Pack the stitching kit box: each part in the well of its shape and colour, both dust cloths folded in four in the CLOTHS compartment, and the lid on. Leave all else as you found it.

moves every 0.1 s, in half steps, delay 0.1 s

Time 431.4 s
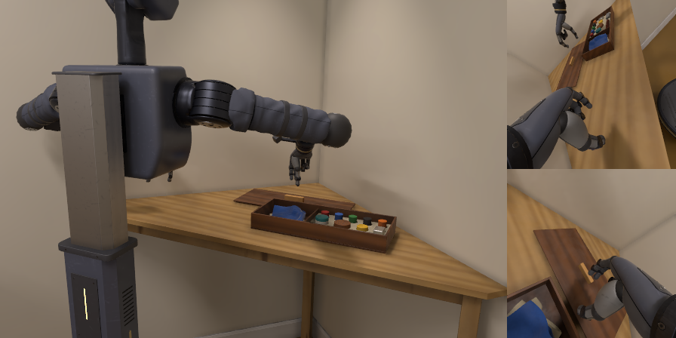C513 R540601648500600500495500600062t515508625i524584625m506584625r490540566l479539559e553540546 L414601645500600500400500493040t515491625i515416625m507457574r490460566l479461560e314542624

R503518544501528498500t500504500
R503520547500530500500t500504500i500497500r500500499
R503520547500530500500t500502500i500498500m500498500r500500499
R503520544501528498500t500504500i500497500m500497500
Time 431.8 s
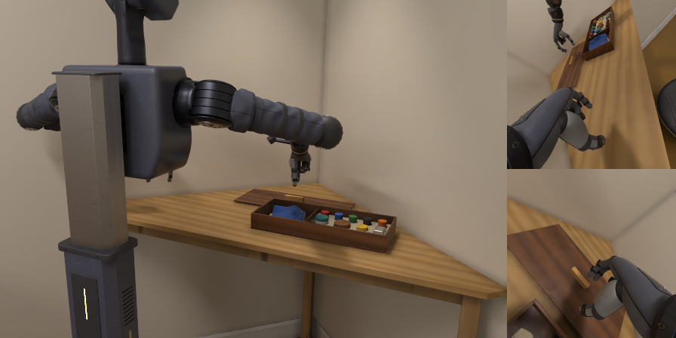C513 R540605658500600499517501599053t515512625i524580625m506581625r490540566l479539559e549543556 L414601645500600500400500493040t515491625i515416625m507457574r490460566l479461560e314543624

R503522541501528498500t501512499i500493500m500493499r500500498l500500498e473508545
R502526538500528500500t500504500i500496500m500496500r500500501l500499500
R502532528500522500500t500504500i500497500m500497500r500500501
R502536518501514498500t500506499i500496499m500496499r500501498l500500498
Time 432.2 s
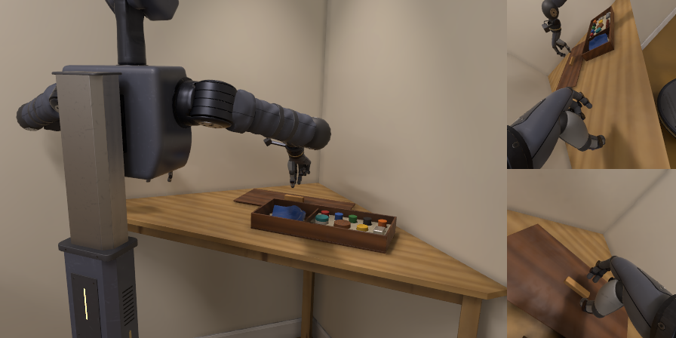C513 R541611668499600499540501592040t515520624i524575625m506575625r490540565l479539559e541547568 L414601645500600500400500493040t515491625i515416625m507457574r490460566l479461560e314543624

R502528511t500499500i500499500m500499500r500500501l500500501
R499518504501504498500i500501500r500500501
R500508500500502500500l500500502
hold
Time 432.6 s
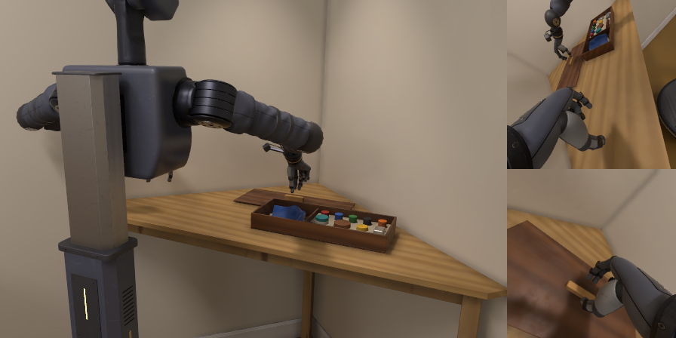C513 R541616670500600499545500589037t515521624i524573625m506573625r490540566l479539559e538549570 L414601645500600500400500493040t515491625i515416625m507457574r490460566l479461560e314543624

hold
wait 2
R500502500
R500504500t500502500
R500510500t500501500i500499500
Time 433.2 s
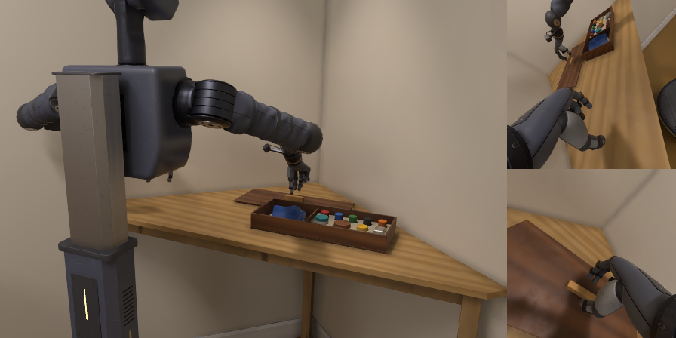C513 R541617670500600499544501590040t515519624i524574625m506574625r490540566l478539560e538549570 L414601645500600500400500493040t515491625i515416625m507457574r490460566l479461560e314543624

R500514500i500501500
R500518500t500505499i500498500m500498499r500500499l500500499
R500518500t500501500m500498500r499500500
R500518500t500505500m500498500r500500499
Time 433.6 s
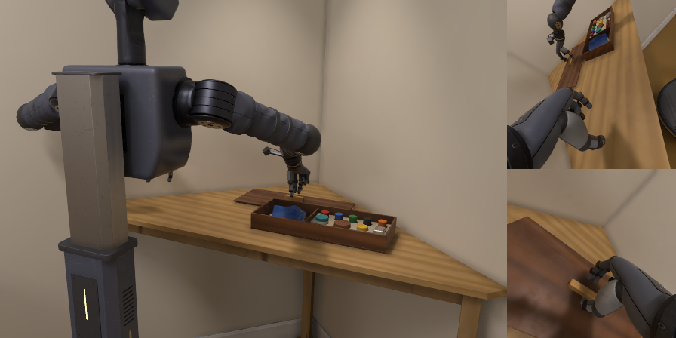C513 R541620670500600499544501590036t515522624i524573625m506573625r490540566l478539559e537550571 L414601645500600500400500493040t515491625i515416625m507457574r490460566l479461560e314543624

R502518501501500498500t500499500i500499500r500500501l501500500
R500518500t500504500i500498500m500499500r501500500
R500516500t500498500i500499500
R500510500502500501500
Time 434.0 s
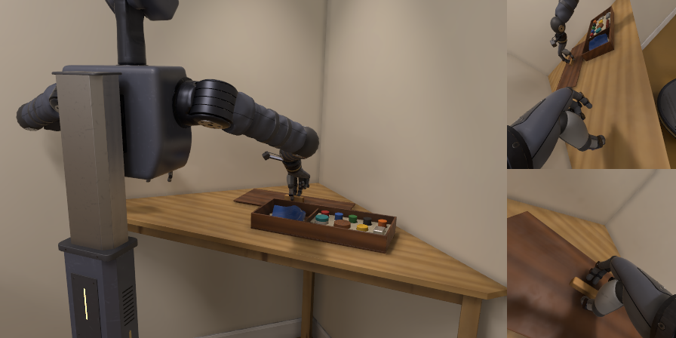C513 R542625670500600499544500590032t515525624i523571625m506571625r491540566l479539559e536553571 L414601645500600500400500493040t515491625i515416625m507457574r490460566l479461560e314543624

R500506500r499500500
Rm500501500
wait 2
Rt500504500i500496500m500496500
hold
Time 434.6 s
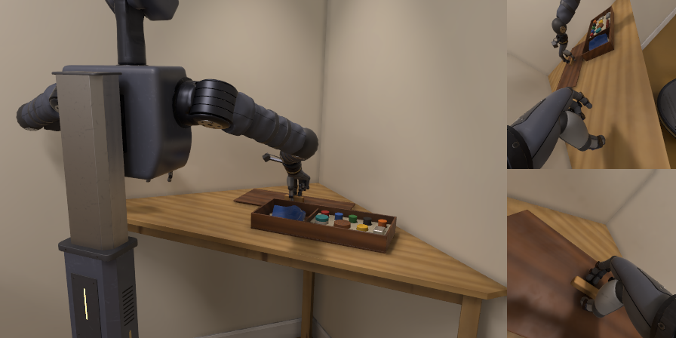C513 R541626670500600500544500590034t515522624i523571625m506572625r490540566l479539559e535553571 L414601645500600500400500493040t515491625i515416625m507457574r490460566l479461560e314543624

Rt500504500i500496500m500496500
Rt500504500i500496500m500496500
Ri500496500m500496500
Rt500504500i500496500m501496500
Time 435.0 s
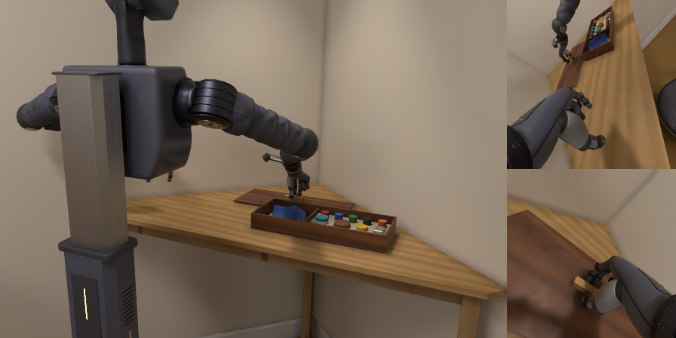C513 R542625670500600500544500590022t515528624i524565625m506565625r490540566l479539559e535553571 L414601645500600500400500493040t515491625i515416625m507457574r490460566l479461560e314543624

Rt500504500i500496500m501496500
Ri500496500m500496500
Rt499504500i500496500m500495500
Rt499499500i500496500m500495500
